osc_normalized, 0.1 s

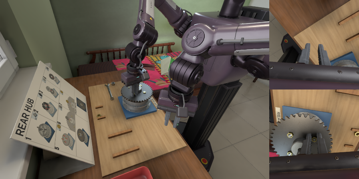R 452 -19 131, 0 0 -100, 97 23 0, 12. L 399 217 168, 0 0 -100, 80 -60 0, 19. Base. Camera 633 459 552, -28 -74 -61, -94 34 2

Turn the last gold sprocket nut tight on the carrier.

[0.007, -0.003, 0.000, 0.000, 0.000, -0.334, 0.89, 0.000, 0.000, 0.000, 0.000, 0.000, 0.000, 0.66, 0.000, 0.000, 0.000]
